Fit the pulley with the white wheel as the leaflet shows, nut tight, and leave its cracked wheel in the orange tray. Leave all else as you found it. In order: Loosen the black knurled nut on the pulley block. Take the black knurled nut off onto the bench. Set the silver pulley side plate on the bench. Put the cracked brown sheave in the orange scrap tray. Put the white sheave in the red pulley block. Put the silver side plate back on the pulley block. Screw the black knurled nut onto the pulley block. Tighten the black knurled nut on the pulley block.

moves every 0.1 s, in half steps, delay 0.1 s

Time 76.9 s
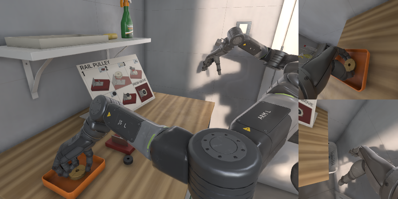C523 R592559495500600500449500586096t515488623i521606624m504606625r487607622l472604602e677541486 L446599347500600499597500523043t515482624i524424625m507423625r490457556l478458551e527548297

hold
Lt500493499i500504500m500504500
Lt500499500i500499500m500500501
Lt500501500m500499500
Lt500501500i500498500m500498499
Lt500502500i500498500m500498499
Lt500503500i500497500m500497500
Lt500505500i500496500m500496500r500501504l500502503
Lm500498500l500501503
Lm500499500r500502507l500501503
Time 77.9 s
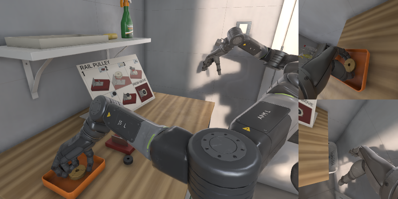C523 R592559495500600500449500586096t515488623i521606624m504606625r487607622l472604602e677541486 L446600347500600499597500523052t515486624i524420626m507419625r490458556l478458551e527548297

Lr500501504l501502504
Lr500500502
Lr500500502l501501503
Lr500500502
Lr500501503l500500502
Lr500500502
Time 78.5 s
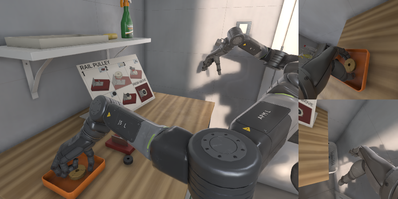C523 R592559495500600500449500586096t515488623i521606624m504606625r487607622l472604602e677541486 L446600347500600499597500523056t515489624i524418626m507418625r490459564l479461558e527548297

L502492500t500503500i499497500m500497500l500500502
L502470500
L508450501500502500500t500502500
L537446505500510500500e518520483
L572460508500520500500
L603478511500528500500
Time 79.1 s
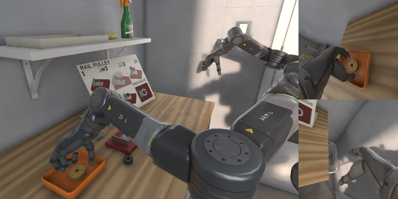C523 R592559495500600500449500586096t515488623i521606624m504606625r487607622l472604602e677541486 L450592348500600500598500519061t515491624i523415626m507415625r490460566l478461560e530551294

L619490513500532500500
L626496516500534498500e564540452
L626498518500536498500e564536456
L623498524500544498500e563536462
L620498535500554498500e558524467
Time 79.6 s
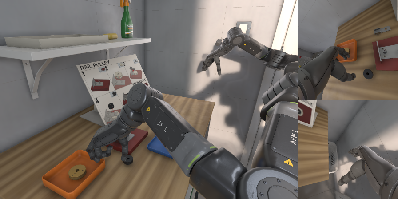C523 R592559495500600500449500586096t515488623i521606624m504606625r487607622l472604602e677541486 L474590351499600500600501496061t515491624i523415626m507415625r490460566l478461560e542558284

L611498556502572498500e541516480
L604500574500588498500e524506486
L592500588500600498500e500496498
L588498592502604498500e483490507
L585498595502606498500e464484515
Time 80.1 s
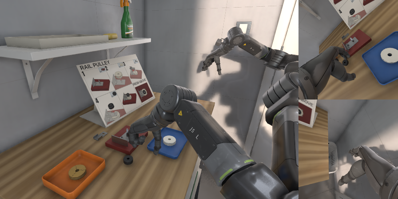C523 R592559495500600500449500586096t515488623i521606624m504606625r487607622l472604602e677541486 L500590364499600499580500440061t515491624i523415626m507415625r490460566l478461560e550562280

L582498591502602500500e450480530
L568506575502586500500e451478527
L550512553502562498500e461482524
L528512528502534498500
hold
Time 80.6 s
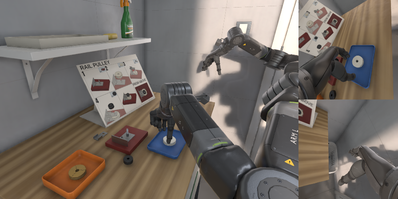C523 R592559495500600500449500586096t515488623i521606624m504606625r487607622l472604602e677541486 L517591383499600500518500402061t515491624i523415626m507415625r490460566l478461560e540557285

hold
hold
hold
L502498502
hold
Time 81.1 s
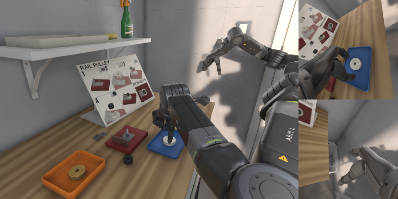C523 R592559495500600500449500586096t515488623i521606624m504606625r487607622l472604602e677541486 L518592384500600500513500401061t515491624i523415626m507415625r490460566l478461560e539557286

hold
hold
L513512506
L522526511
L522536511
L511532504
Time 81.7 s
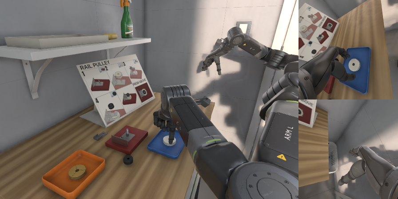C523 R592559495500600500449500586096t515488623i521606624m504606625r487607622l472604602e677541486 L520595385500600500513500401061t515491624i523415626m507415625r490460566l478461560e539556286

L504520499
hold
L502498500
hold
hold
Lt500494500i500505500m500505500
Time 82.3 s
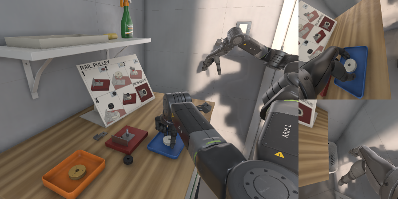C523 R592559495500600500449500586096t515488623i521606624m504606625r487607622l472604602e677541486 L521599386500600500513500401061t515491624i523415626m507415625r490460566l478461560e539555286

Lt500489500i500511500m500511500
Lt500497500i500501500m500501500
Lt501492499i500503499m500503499r500500498l501500498
Lt500501500i500504500m499500500r500501500l501500500
Lt500498500i500504500m500503500r500501500
